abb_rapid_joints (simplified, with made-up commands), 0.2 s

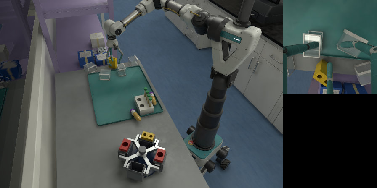R joints 52 100 -75 94 95 -66 42, 314 -725 128, 0 0 -100, 67 -74 0, 61, tips 0 -37 199, 32 18 199, -31 19 199. Torso joints 445. Base. Camera 1092 459 1054, -50 -56 -66, -75 66 1
MoveAbsJ [51.9,100.1,-75.4,94.3,94.7,-66.0,42.0], v10, fine, tool0;
g_MoveTo 60.5;
Set_thumb [0.0,-36.9,199.4];
Set_index [31.7,18.2,199.2];
Set_middle [-31.5,18.5,199.0];
Set_torso [445.0];
Set_base [0.0,0.0,0.0];

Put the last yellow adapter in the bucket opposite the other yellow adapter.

MoveAbsJ [51.0,100.5,-76.9,84.8,99.6,-64.9,38.1], v300, fine, tool0;
g_MoveTo 61.0;
Set_thumb [0.0,-37.1,199.5];
Set_index [31.8,18.2,199.2];
Set_middle [-31.8,18.6,199.0];
